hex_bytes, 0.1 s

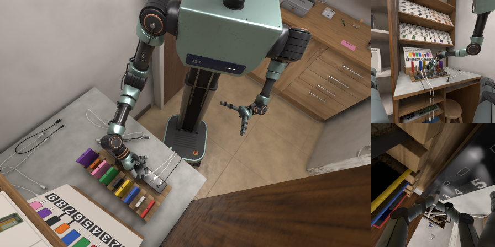R -98 911 143, 55 70 -45, 13 46 88, 45, tips 0 -6 143, 12 103 128, -12 9 143. L 337 802 432, -88 -20 -43, -45 5 89, 126, tips 0 96 132, 12 -103 128, -12 -103 128. Base. Camera 1848, 11 90 43, 99 -12 0

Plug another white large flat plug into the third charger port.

7FA7FB80881B7D47E4C23800800800800800800800800800800800800800800800000800800800800800800800800800800800800
